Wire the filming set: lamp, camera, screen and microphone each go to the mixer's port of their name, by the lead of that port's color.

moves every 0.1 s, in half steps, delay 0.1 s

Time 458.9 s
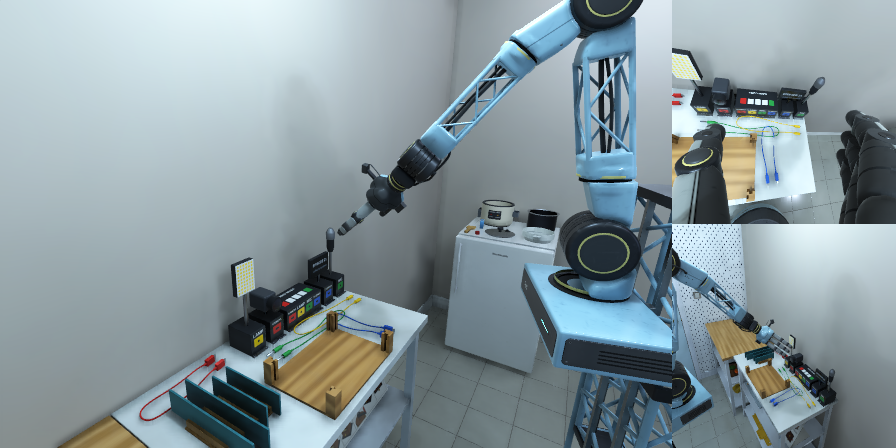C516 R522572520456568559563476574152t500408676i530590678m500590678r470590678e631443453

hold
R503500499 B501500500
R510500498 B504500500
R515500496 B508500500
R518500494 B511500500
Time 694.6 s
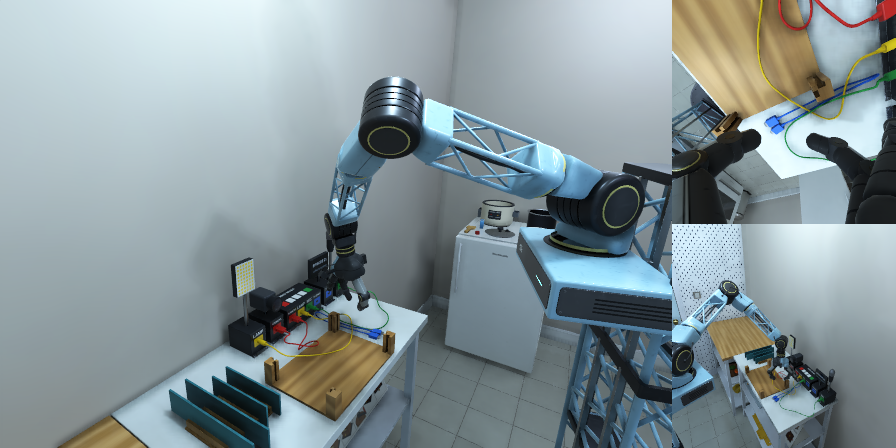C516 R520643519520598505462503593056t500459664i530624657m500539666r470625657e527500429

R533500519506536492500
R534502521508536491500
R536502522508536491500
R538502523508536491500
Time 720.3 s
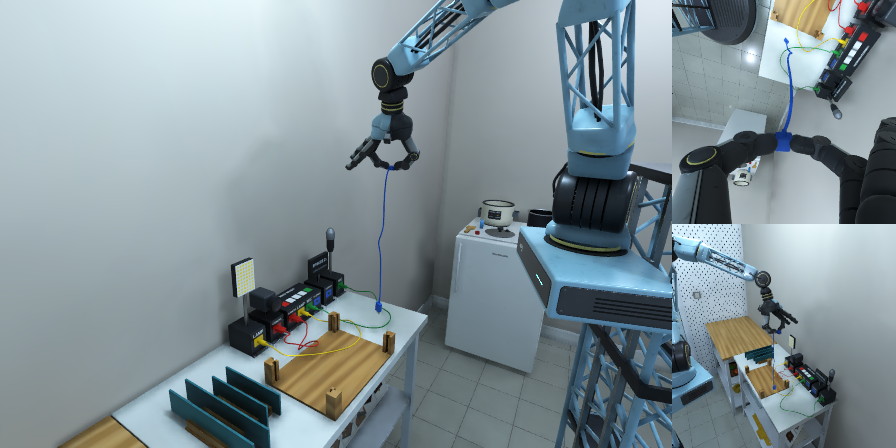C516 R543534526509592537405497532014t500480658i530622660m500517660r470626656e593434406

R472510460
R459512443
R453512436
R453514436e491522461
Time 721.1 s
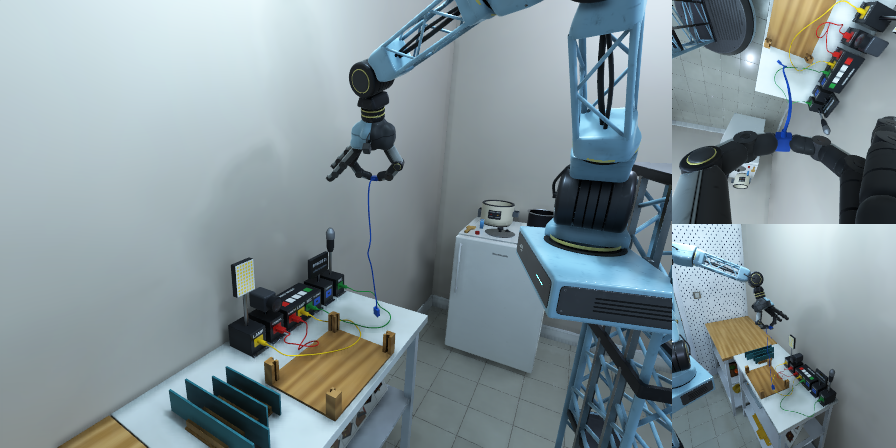C516 R526540502509592537405497532014t500480658i530621660m500517660r470626656e590443390

R455514437e494522469
R454514435e494522469
R455514437e492522473
R460520446e491522476
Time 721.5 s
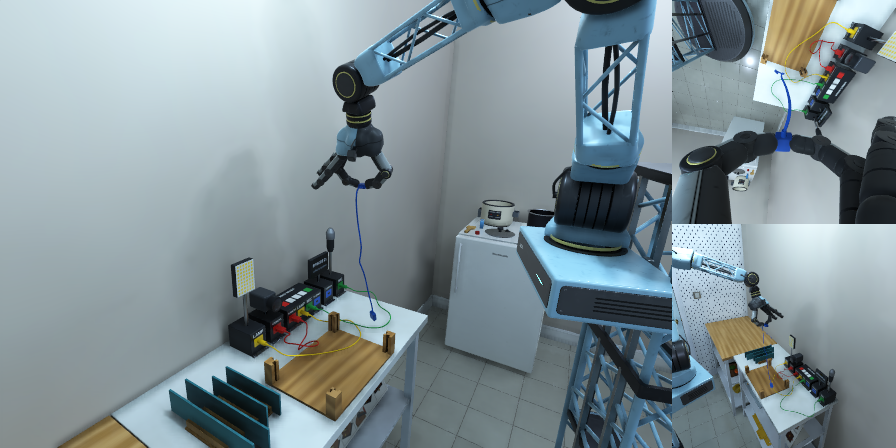C516 R517543488509592537405497532014t500480658i530621660m500517660r470626656e589448383

R469528456e488520482
R481542472e486520487
R492552488e481518494
R501560503e478514499
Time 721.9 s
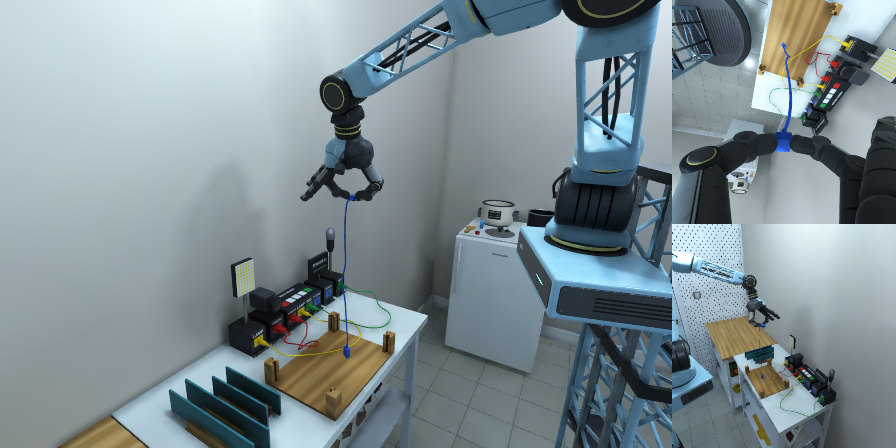C516 R512551481509592537405497532014t500480658i530621660m500517660r470626656e585452380

R508560512e478510506
R515560522e477508512
R520558528e476506516
R525558537497496501500e475500524
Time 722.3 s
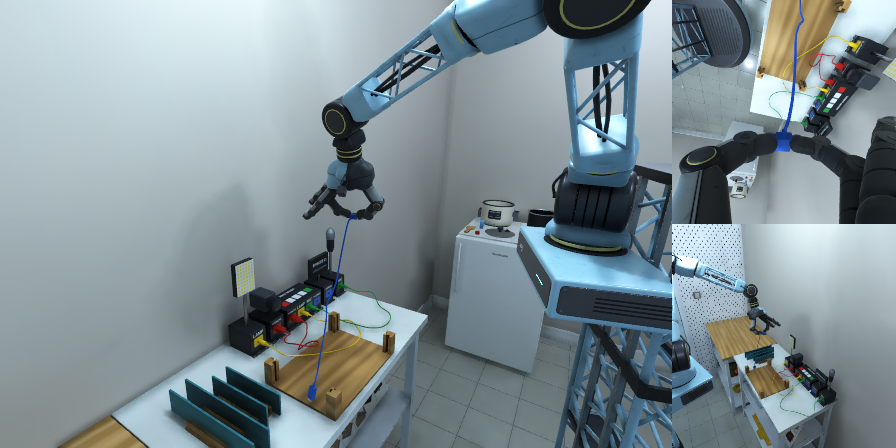C516 R514564485509592537405497532014t500480658i530621660m500517660r470626656e580455382

R527560544497492501500
R532564553496482500500
R534566558494474499500
R532562557493470501500e483466584
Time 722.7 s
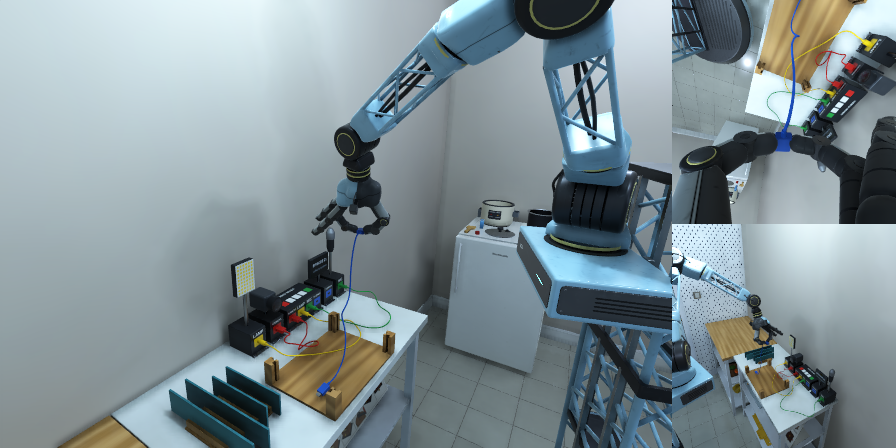C516 R521578496506593535402499520014t500480658i530621660m500517660r470626656e574451393

R528556551495470502500e484470582
R524552545495470502500e487470586
R519546541496474500500e488472589
R516540539497476501500e492476586
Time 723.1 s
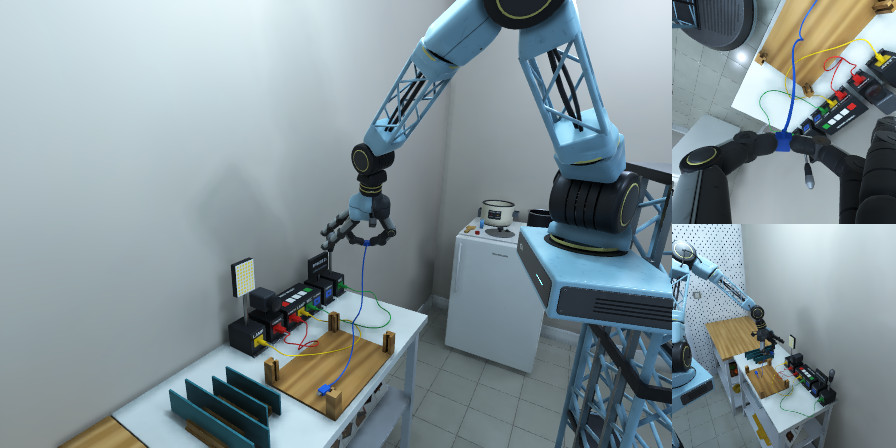C516 R525590506499595532400499499014t500480658i530621660m500517660r470626656e570446411

R512538533497478501500
R509538530497480503500
R503538529497480501500
R497536527499480502500
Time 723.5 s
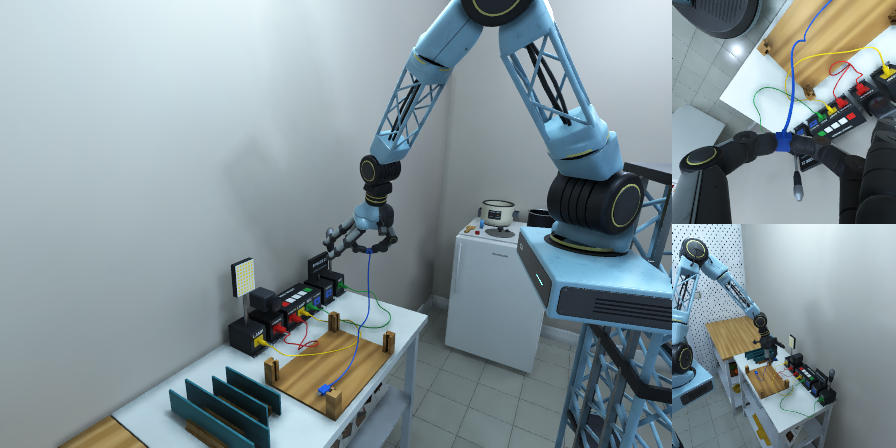C516 R527598513494595530401499484014t500480658i530621660m500517660r470626656e568443428

R492536523499482502500
R491536522499482502500
R489538526499480502500
R485540524498480504500
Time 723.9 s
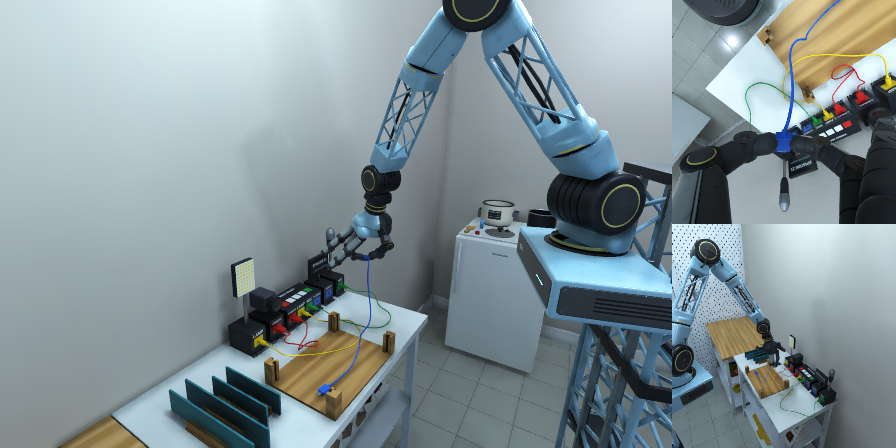C516 R525606518490595529405498470014t500480658i530621660m500517660r470626656e565443444

R483540523498482504500
R482538523499482502500
R482540523499480502500
R480542522499480502500
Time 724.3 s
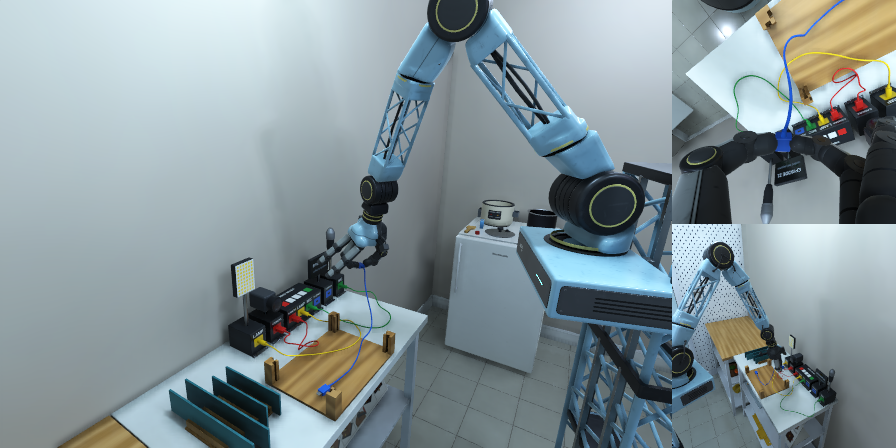C516 R521615522485595526410498457014t500480658i530621660m500517660r470626656e563446462

R478540525498480504500
R478542525498478504500
R476542527500478504500
R466552533502474505500
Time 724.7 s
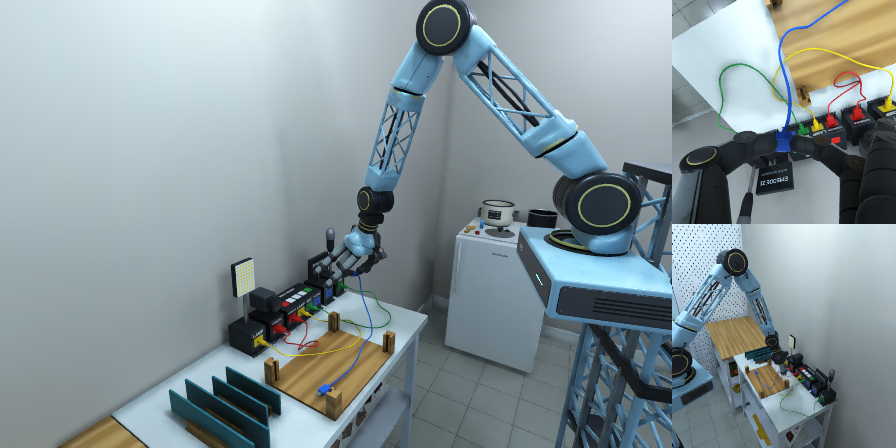C516 R516624528480595524417496444014t500480658i530621660m500517660r470626656e562451481

R453562539503466503500
R440570548502462505500
R430570551504460506500
R433566550506464507500
